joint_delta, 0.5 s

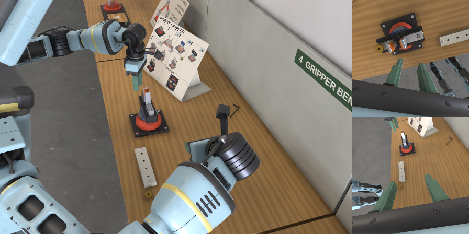R joints 96 80 -66 90 -44 79 -62, 461 -398 370, 25 78 -58, 95 -30 1, 60. L joints 96 20 -72 75 -101 103 5, 555 119 229, 0 0 -100, -73 -68 0, 32. Torso joints 489. Base. Camera 68 -857 938, 44 64 -63, 83 -56 1

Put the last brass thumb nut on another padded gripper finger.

R501495500500497499505500 L499501500496500499495500 B466459501
